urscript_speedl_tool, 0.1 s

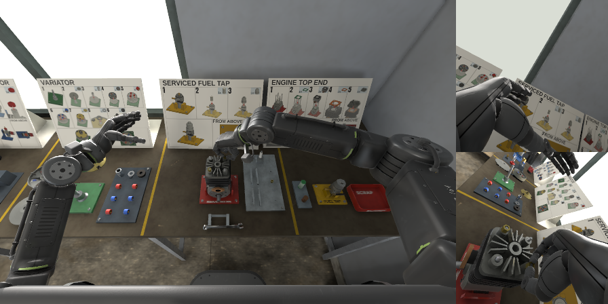R -7 494 351, 0 100 0, -91 0 42, 1, tips 15 30 90, 15 50 92, 6 37 59, -8 34 53, -17 34 48. L -255 378 376, 90 22 38, 35 17 -92, 81, tips 13 10 103, 18 -89 104, 3 -89 105, -11 -90 102, -24 -88 86. Base. Head 0 53. Camera 676, 0 80 60, 100 0 0

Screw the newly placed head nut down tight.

speedl(in_tool([0.000, 0.000, 0.000, 0.00, 0.00, 0.00]), a=5) # right
rq_move(233) # right
set_thumb([-0.010, -0.008, 0.003]) # right
set_index([0.007, 0.011, 0.002]) # right
set_middle([0.000, 0.000, 0.000]) # right
set_ring([0.000, 0.000, 0.000]) # right
set_little([0.000, 0.000, 0.000]) # right
speedl(in_tool([0.000, 0.000, 0.000, 0.00, 0.00, 0.00]), a=5) # left
rq_move(0) # left
set_thumb([0.000, 0.000, 0.000]) # left
set_index([0.000, 0.000, 0.000]) # left
set_middle([0.000, 0.000, 0.000]) # left
set_ring([0.000, 0.000, 0.000]) # left
set_little([0.000, 0.000, 0.000]) # left
set_base([0.000, 0.000, 0.00])
set_head([0.00, 0.00])
